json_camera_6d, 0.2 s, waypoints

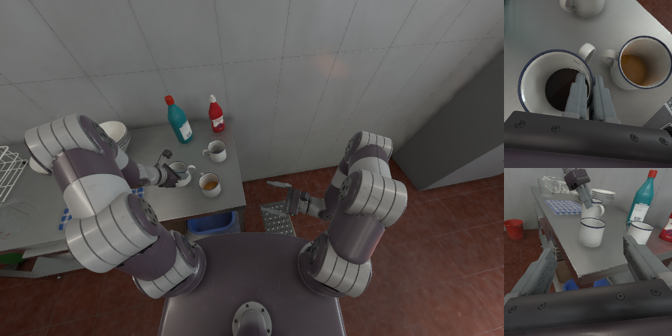R 59 110 702, -96 -19 21, 24 -94 25, 94. L -297 30 774, 32 2 95, 76 59 -27, 11. Head 0 56. Camera 776, 0 -56 -83
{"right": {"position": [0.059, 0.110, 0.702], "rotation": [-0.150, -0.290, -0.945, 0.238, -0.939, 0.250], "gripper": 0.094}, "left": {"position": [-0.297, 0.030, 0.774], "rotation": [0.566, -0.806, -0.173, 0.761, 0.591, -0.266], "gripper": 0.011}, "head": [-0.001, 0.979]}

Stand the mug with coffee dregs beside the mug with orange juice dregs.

{"right": {"position": [0.060, 0.110, 0.701], "rotation": [-0.149, -0.290, -0.945, 0.238, -0.938, 0.250], "gripper": 0.094}, "left": {"position": [-0.298, 0.035, 0.781], "rotation": [0.567, -0.805, -0.174, 0.761, 0.592, -0.263], "gripper": 0.000}, "head": [-0.001, 0.979]}
